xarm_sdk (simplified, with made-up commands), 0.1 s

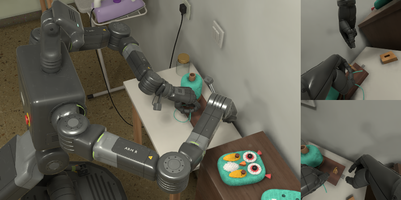R 589 -181 130, -21 40 -89, 98 8 -19, 5, tips 15 33 125, 16 61 126, 6 44 75, -10 40 66, -21 39 59. L 531 -97 77, 30 -11 -95, -88 36 -32, 0, tips 18 -40 106, 19 -51 107, 6 -45 63, -10 -43 55, -22 -42 51. Base. Camera -33 -1079 1414, 25 62 -75, 93 -37 0
right.set_servo_cartesian([589.2, -180.8, 130.4, -168.2, -24.1, 90.0])
right.set_gripper_position(45)
right.move_thumb(14.7, 32.6, 124.8)
right.move_index(15.5, 61.3, 125.6)
right.move_middle(6.4, 43.9, 74.6)
right.move_ring(-9.6, 40.4, 66.0)
right.move_little(-21.3, 39.3, 59.5)
left.set_servo_cartesian([531.3, -97.0, 77.1, -161.5, 0.5, -112.0])
left.set_gripper_position(0)
left.move_thumb(17.7, -39.8, 106.4)
left.move_index(19.2, -51.5, 107.3)
left.move_middle(6.4, -45.0, 62.6)
left.move_ring(-9.8, -43.3, 55.5)
left.move_little(-22.1, -41.8, 51.1)
base.move(0.0, 0.0, 0.0)

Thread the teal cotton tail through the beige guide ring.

right.set_servo_cartesian([589.3, -180.8, 130.4, -168.2, -24.1, 90.0])
right.set_gripper_position(46)
right.move_thumb(14.8, 32.4, 124.8)
right.move_index(15.0, 61.4, 125.8)
right.move_middle(6.4, 43.9, 74.7)
right.move_ring(-9.7, 40.5, 65.3)
right.move_little(-21.2, 39.8, 58.9)
left.set_servo_cartesian([549.9, -84.8, 77.2, -157.6, 0.8, -102.9])
left.set_gripper_position(4)
left.move_thumb(18.7, -46.8, 102.4)
left.move_index(20.1, -46.6, 104.6)
left.move_middle(6.4, -44.5, 62.9)
left.move_ring(-9.9, -42.8, 55.6)
left.move_little(-21.5, -41.0, 51.4)
